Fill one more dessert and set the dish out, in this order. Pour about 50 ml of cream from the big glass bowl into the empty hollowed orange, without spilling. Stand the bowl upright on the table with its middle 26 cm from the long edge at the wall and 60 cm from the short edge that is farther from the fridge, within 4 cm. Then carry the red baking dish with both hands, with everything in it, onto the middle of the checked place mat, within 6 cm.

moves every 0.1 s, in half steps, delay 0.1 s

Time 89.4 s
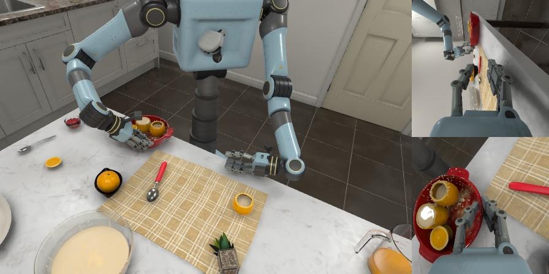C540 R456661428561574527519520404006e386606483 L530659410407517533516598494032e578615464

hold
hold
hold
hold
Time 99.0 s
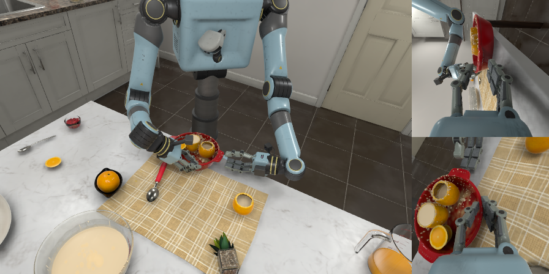C540 R501662402568572515499522402005e441639467 L530659411407517533516598494032e577616464

hold
hold
hold
hold
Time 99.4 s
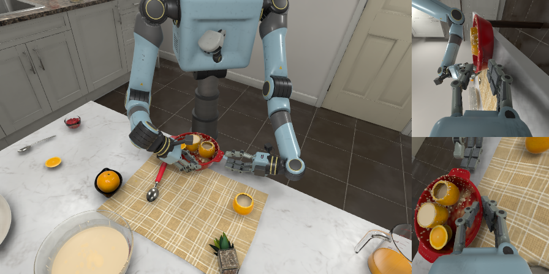C540 R501662402568572515499522402005e441639467 L530659411407517533516598494032e577616464

hold
hold
hold
hold
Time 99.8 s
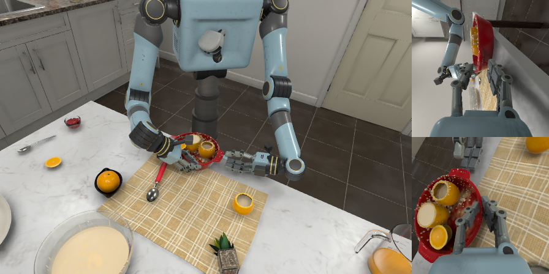C540 R501662402568572515499522402005e441639467 L530659411407517533516598494032e577616464

hold
hold
hold
L492500504500498503496
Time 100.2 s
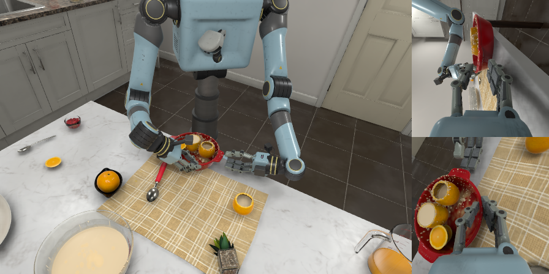C540 R501662402568572515499522402005e441639467 L530659411407517533516598494032e577616464

L484502508498496506494
L475504514499494509500
L472504515499494509500
L475504512
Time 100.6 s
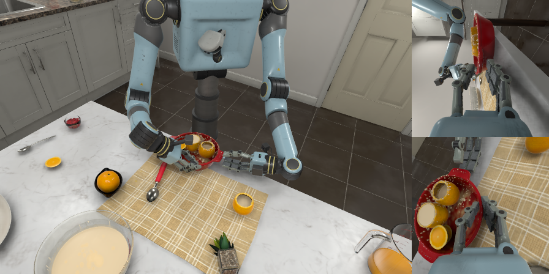C540 R501662402568572515499522402005e441639467 L527660412406515530513599494026e576620467

L480502508
L489498505499500502500
L495498504499500502497
hold
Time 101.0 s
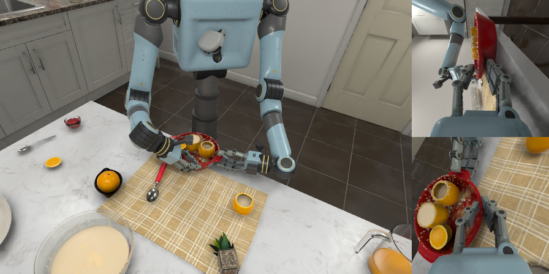C540 R501662402568572515499522402005e441639467 L523660413405512529511599494026e573623471

L500500500500500500494
hold
hold
hold
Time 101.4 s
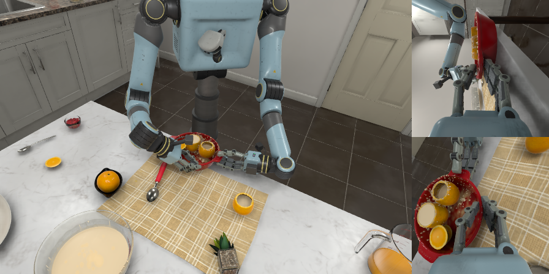C540 R501662402568572515499522402005e441639467 L523660413405512529510599493018e573623470

L502498501500500500482
hold
hold
hold
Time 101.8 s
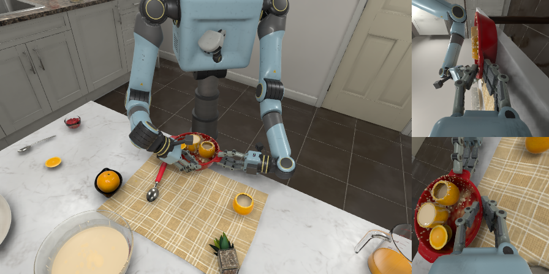C540 R501662402568572515499522402006e441639467 L523660413405512529510599493010e573623470

hold
hold
hold
hold
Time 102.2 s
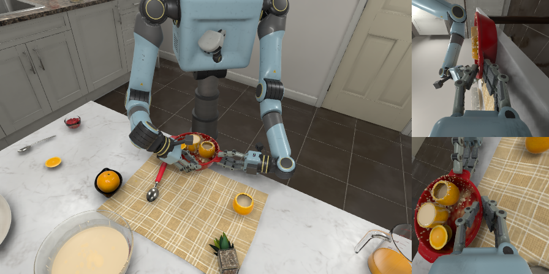C540 R501662402568572515499522402005e441639467 L523660413405512529510599493010e573623470

R500498500500500500516
hold
R499500502
L499498502
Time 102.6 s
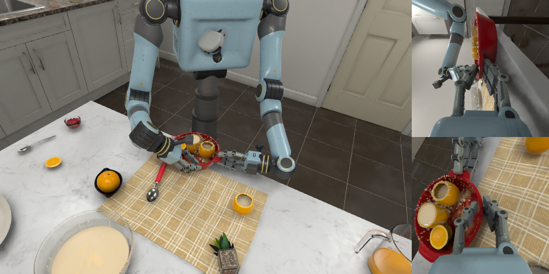C540 R501662402568572515499522402019e441639466 L523661413405512529511599494010e573623471

R497500500500502500500
R494498501500508500500
R489500502500516500500
R480500503500526500500
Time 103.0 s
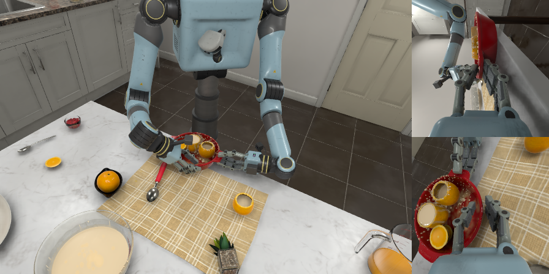C540 R500662402568572514497522402022e440639467 L523661413405512529511599494010e573623471

R473500503500532500500
R472498505500536500500
R472498505501536498500
R473500508501538498500
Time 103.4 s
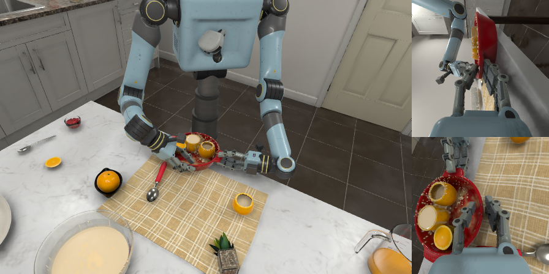C540 R496662402569572500478521405022e431639474 L523661413405512529511599494010e573623470

R473502510498538499500
R475502512498538499500
R475502512498538499500
R475502514501538498500
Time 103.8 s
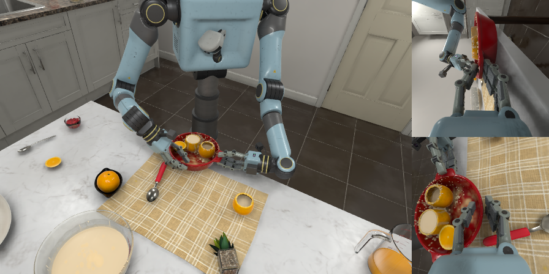C540 R491662404567571482454521414022e421637485 L523660413405512529511599494010e573623470

R476504517501538498500
R477504518500538500500
R479504519500536500500
R482504519500534500500
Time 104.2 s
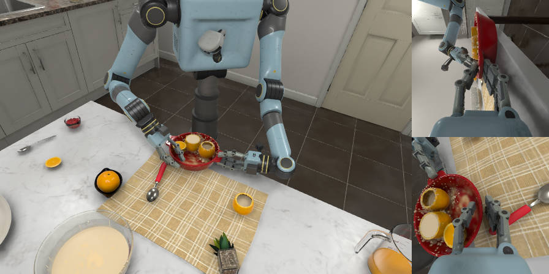C540 R486662407561571465433522429022e414634495 L523660413405512529511599494010e573623470

R484504516498530499500
R489502512498522499500
R494500508500512500500
hold
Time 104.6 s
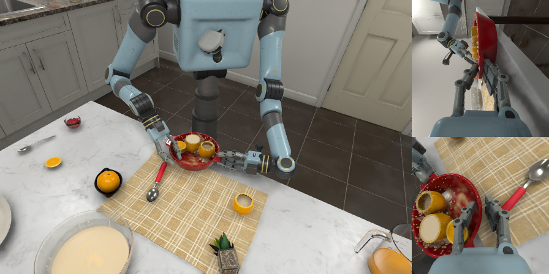C540 R483663410553570452420522444022e413633504 L523660413405512529511599494010e573623471

R499500502500502500500
hold
hold
hold
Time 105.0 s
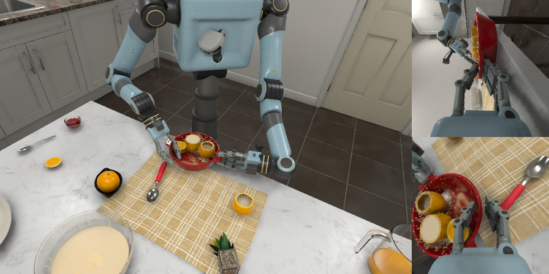C540 R482663411552570451419522446022e413633505 L523660413405512529511599494010e573623471

hold
hold
hold
hold
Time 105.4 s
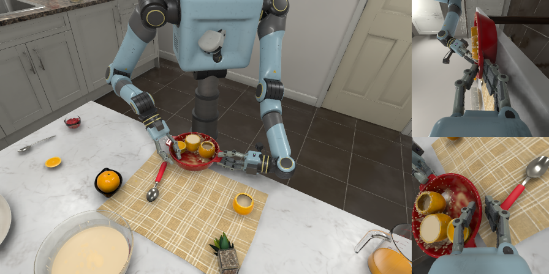C540 R482663411552570451419522446022e413633505 L523660413405512529511599494010e573623471

hold
hold
hold
R500498500500500500478
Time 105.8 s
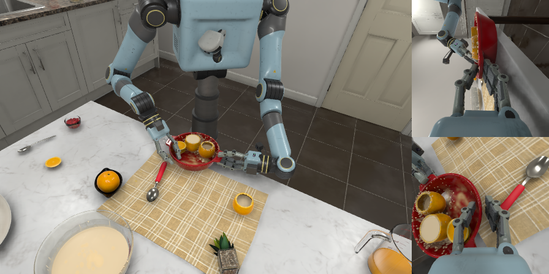C540 R482663411552570451419522446022e413633505 L523660413405512529511599494010e573623471

hold
hold
hold
hold
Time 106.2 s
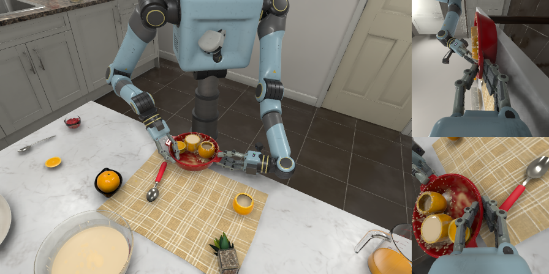C540 R483663411552570451419522445007e413634505 L522660413405512528511599494010e573623471

hold
hold
hold
hold
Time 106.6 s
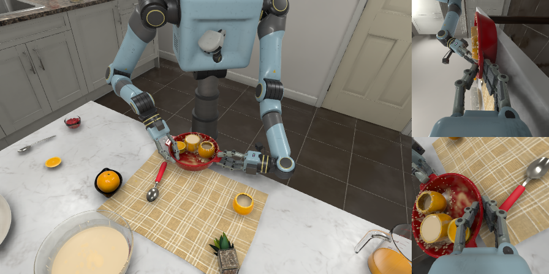C540 R483663411552570451420521444006e413634505 L522660413405512529511599494010e573623471

R500498500504502498500 L503496502500500500500
R500496500 L503494502503500500500
R500494500507504497500 L502490501506500499500
R498490499508504499500 L503486500
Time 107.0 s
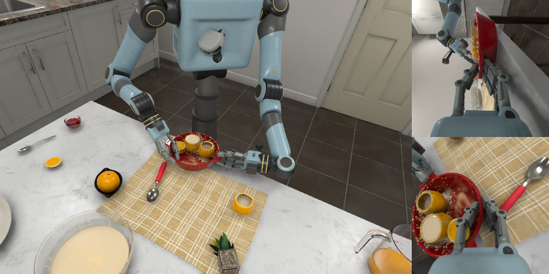C540 R483663411553570452420522444006e413633505 L522660413405512529511599494010e572623471

R499484494507502497500 L503482500504500501500
R499482492 L502482497502498501500
R499482492503502500500 L501484498
R500484493503502500500 L503486500
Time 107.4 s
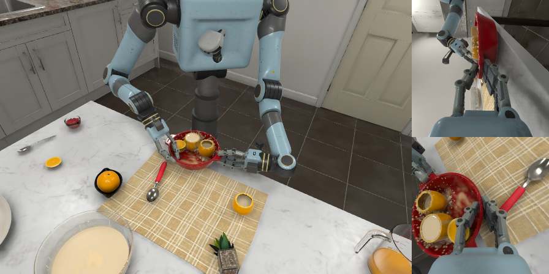C540 R483661410554571454421524444006e411633502 L522658413405513528512599497010e572624472

L503490500502500501500
hold
hold
hold
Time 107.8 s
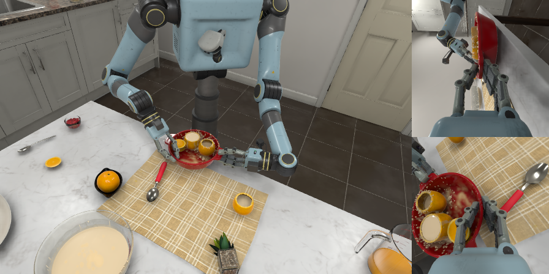C540 R483660409554571455421524444006e411633500 L523656412405513528512599498010e572624472

hold
hold
hold
hold
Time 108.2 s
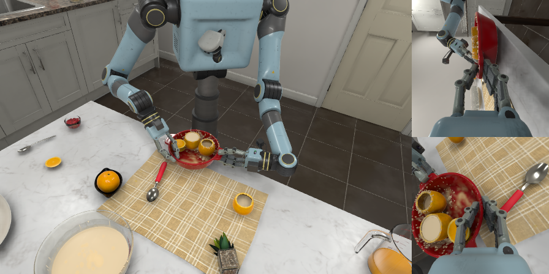C540 R483660409554571455421524444006e411633500 L523656412405513528512599498010e572624472

hold
hold
hold
hold
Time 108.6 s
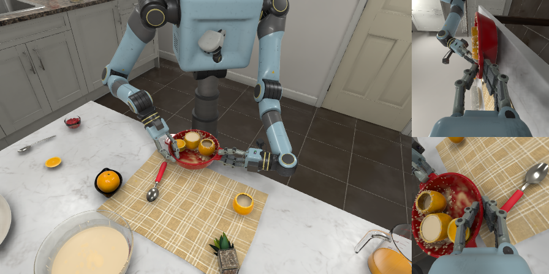C540 R483660409554571455421524444006e411633500 L523656412405513528512599498010e572624472

hold
hold
R498494499
hold
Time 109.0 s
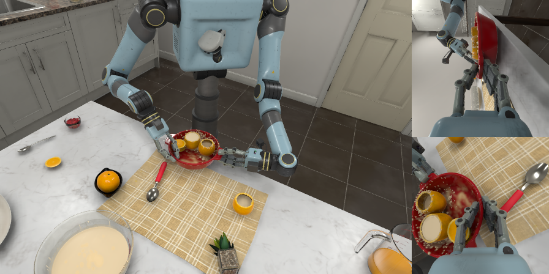C540 R483660409554571455421524444006e411633500 L523656412405513528512599498010e572624472

hold
hold
hold
hold
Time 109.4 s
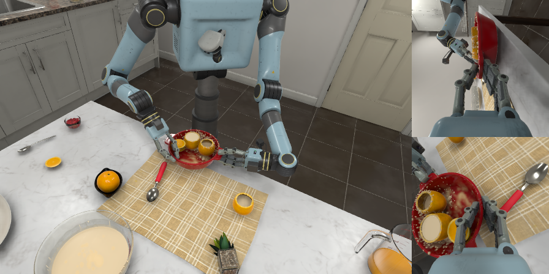C540 R483660409554571455421524444006e411632500 L522656412405512528512599498010e572624472

hold
hold
hold
hold
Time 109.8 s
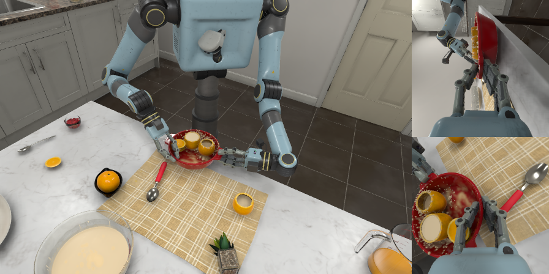C540 R483660409554571455421524444006e411632500 L522656412405512528512599498010e572624472

hold
hold
hold
hold
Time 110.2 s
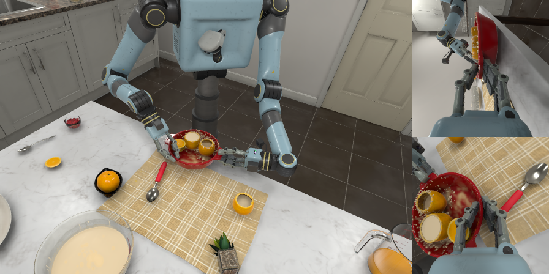C540 R483660409554571455421524444006e411632500 L522656412405512528512599498010e572624472

hold
R499494494503502500500 L503496500500498503500
R501494488503500500500 L503496495
R502492480501498498500 L505496489499496502500
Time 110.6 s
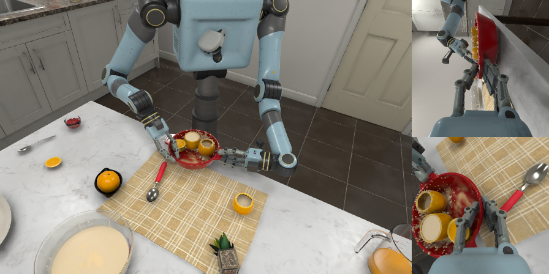C540 R483659409554571455421524443006e411632500 L522656412405512527512599498010e572624472

R504492473501498498500 L506494485499494502500
R504490466501496498500 L507494480499492502500
R506490460500494500500 L507494476499490502500
R507488451500492500500 L508494471499488502500
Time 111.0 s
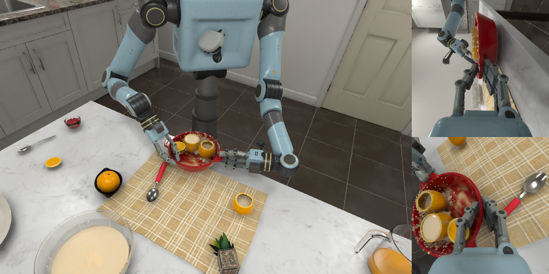C540 R484659404556571458424524440006e412634495 L523656409403512523511599497010e573623471

R506488446500490500500 L507492469499486502500
R507488441500490500500 L505492465499484502500
R507490439501490498500 L505494465500484500500
R507490439501488498500 L504496463500484500500
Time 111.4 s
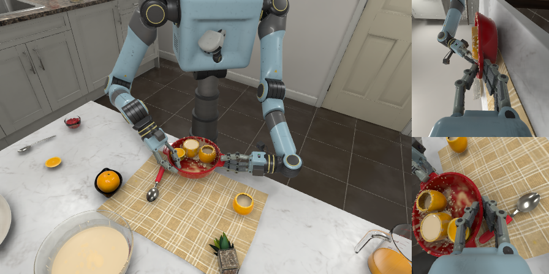C540 R485658394559571463430523432006e418636484 L524655403402511514511599497010e574622470

R508490440501488498500 L504496463500482500500
R508490440500488500500 L503496465502482501500
R508492440501486498500 L503498465502482501500
R507492441501486498500 L501498467502482501500
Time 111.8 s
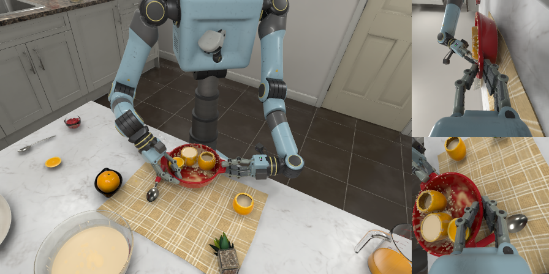C540 R487658382563572470438523425006e425636471 L524655395401511502511599498010e575621469

R508492440500486497500 L501500467502480501500
R510492441500486497500 L500500468503480500500
R509494443500486497500 L500502468503480500500
R509496445501486498500 L497502469503480500500
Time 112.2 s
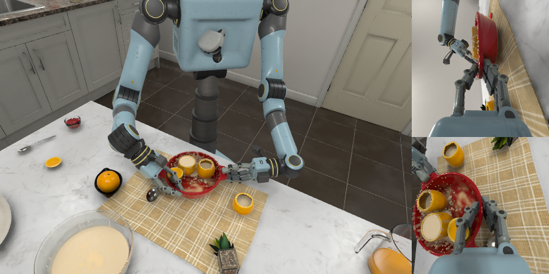C540 R489658370566572478449523417006e434633457 L524655388401511489511599499010e574622469

R507492449501486498500 L496504470502480501500
R506492453501488498500 L498504474502482501500
R506496460501490498500 L499508477503484500500
R504504471500494497500 L500512483504488498500
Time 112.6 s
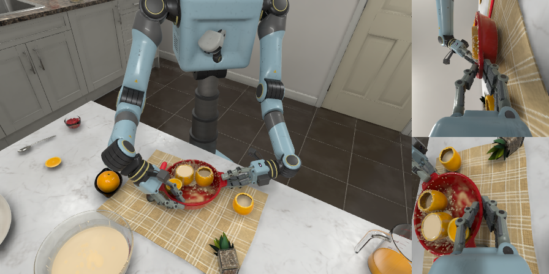C540 R490659359569572487460523411006e442626444 L523655382403510477511599500010e573623470

R502506480500498497500 L500516490503492500500
R500508490501500498500 L501516496504494501500
R501506496 L501514498
R498504499 L503512500
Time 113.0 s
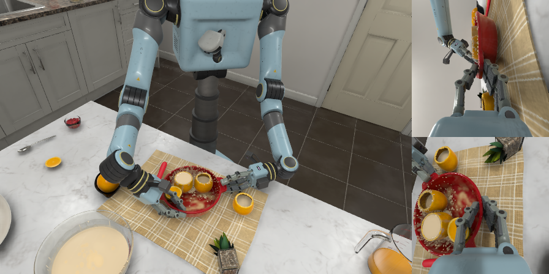C540 R491661354569572491465522409006e445622438 L523658379405511471511599500010e573622470

R500502500 L503512500
R497500500
hold
hold
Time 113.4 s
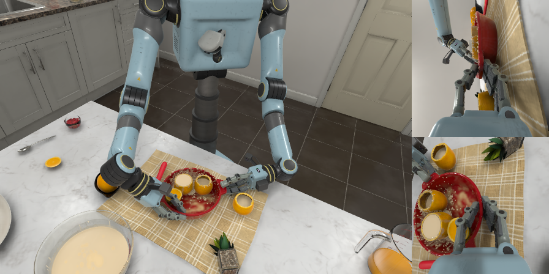C540 R491663354569572491465522409006e446621438 L523660379405510471511599501010e574620468

hold
hold
hold
hold
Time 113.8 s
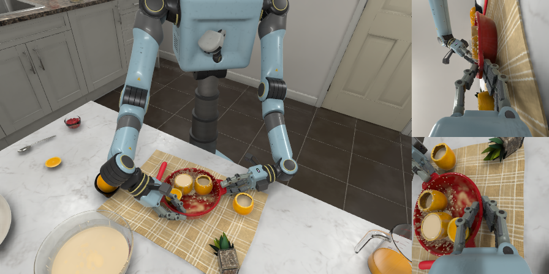C540 R491663354569572491465522409006e446621438 L523660379405511471511599501010e574620468

hold
hold
hold
hold
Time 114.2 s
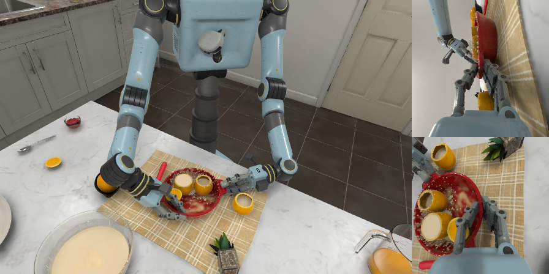C540 R491663354569572491465522409006e446621438 L523660379405511471511599501010e574620468

hold
hold
hold
hold
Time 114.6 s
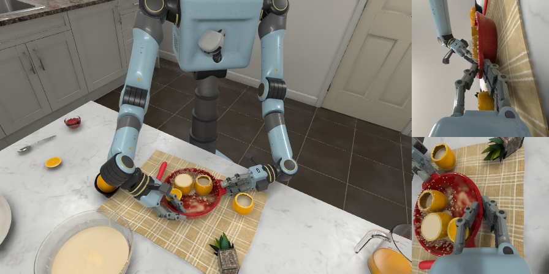C540 R491663354569572491465522409006e446621438 L523660379405511471511599501010e574620468

hold
hold
hold
hold
